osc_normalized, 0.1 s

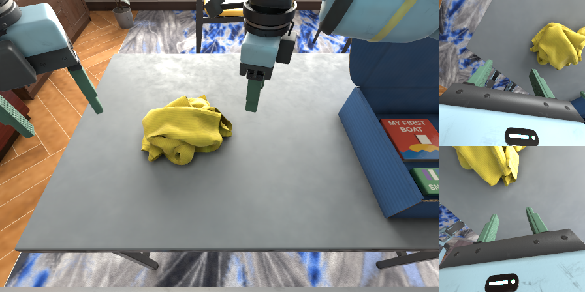R 535 -69 143, 0 -1 -100, 96 -29 0, 59. L 425 217 199, 0 1 -100, 49 -87 -1, 79. Base. Head 0 54. Camera 219 0 413, 58 0 -81, 0 -100 0

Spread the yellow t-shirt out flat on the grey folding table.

[0.057, 0.046, -0.048, -0.002, 0.006, 0.079, 0.04, 0.000, 0.000, 0.000, 0.000, 0.000, 0.000, -0.44, 0.000, 0.000, 0.000, 0.000, 0.000]
